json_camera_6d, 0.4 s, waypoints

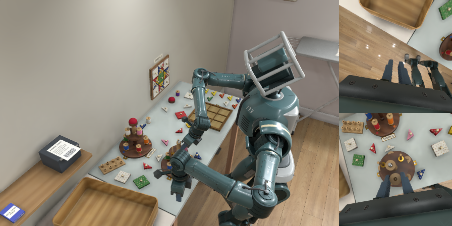R 79 168 1533, -34 57 75, 57 -51 65, 28. L 40 331 1195, 1 79 61, 23 -60 77, 15. Base. Camera 1241, -1 -79 -61
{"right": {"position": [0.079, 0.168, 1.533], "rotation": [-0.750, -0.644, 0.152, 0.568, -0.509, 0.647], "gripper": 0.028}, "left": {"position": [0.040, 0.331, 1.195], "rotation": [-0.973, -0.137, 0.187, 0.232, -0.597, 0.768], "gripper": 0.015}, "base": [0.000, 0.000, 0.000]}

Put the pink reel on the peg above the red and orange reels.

{"right": {"position": [0.079, 0.181, 1.542], "rotation": [-0.749, -0.645, 0.152, 0.568, -0.508, 0.648], "gripper": 0.000}, "left": {"position": [0.040, 0.331, 1.195], "rotation": [-0.973, -0.137, 0.187, 0.232, -0.597, 0.768], "gripper": 0.015}, "base": [0.000, 0.000, 0.000]}
